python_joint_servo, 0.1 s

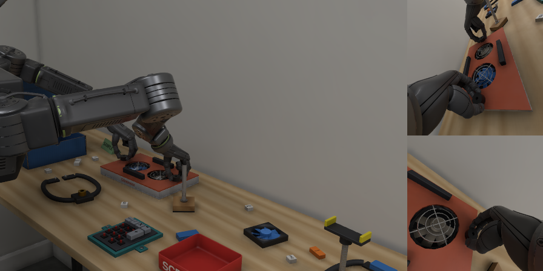R joints 99 14 -123 89 57 -58 97, 589 -29 43, -1 -1 -100, 100 -8 -1, 18, tips 14 24 104, 20 55 105, 5 54 105, -8 34 50, -17 33 46. L joints 95 55 -116 98 93 -32 -7, 544 206 44, -1 2 -100, -68 73 2, 18, tips 12 -24 104, 21 -54 105, 5 -55 105, -8 -34 51, -18 -33 46. Torso joints 672. Base. Camera -202 -1167 629, 59 75 -31, 79 -61 3
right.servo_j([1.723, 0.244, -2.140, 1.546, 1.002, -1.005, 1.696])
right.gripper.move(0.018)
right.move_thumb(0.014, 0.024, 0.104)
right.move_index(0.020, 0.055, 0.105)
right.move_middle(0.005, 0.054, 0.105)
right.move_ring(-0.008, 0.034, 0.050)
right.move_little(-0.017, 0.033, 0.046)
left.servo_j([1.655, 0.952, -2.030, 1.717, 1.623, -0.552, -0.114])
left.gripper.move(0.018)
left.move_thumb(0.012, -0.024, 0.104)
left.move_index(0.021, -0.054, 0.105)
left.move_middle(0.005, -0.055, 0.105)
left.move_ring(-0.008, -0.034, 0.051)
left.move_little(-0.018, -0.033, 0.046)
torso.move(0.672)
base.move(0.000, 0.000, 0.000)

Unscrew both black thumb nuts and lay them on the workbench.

right.servo_j([1.744, 0.340, -2.168, 1.579, 1.016, -0.705, 1.308])
right.gripper.move(0.003)
right.move_thumb(0.014, 0.038, 0.100)
right.move_index(0.019, 0.047, 0.103)
right.move_middle(0.005, 0.047, 0.102)
right.move_ring(-0.008, 0.034, 0.048)
right.move_little(-0.017, 0.034, 0.045)
left.servo_j([1.592, 0.965, -1.947, 1.883, 0.938, -0.760, 0.916])
left.gripper.move(0.003)
left.move_thumb(0.014, -0.038, 0.100)
left.move_index(0.019, -0.046, 0.102)
left.move_middle(0.005, -0.048, 0.103)
left.move_ring(-0.008, -0.034, 0.050)
left.move_little(-0.018, -0.034, 0.045)
torso.move(0.670)
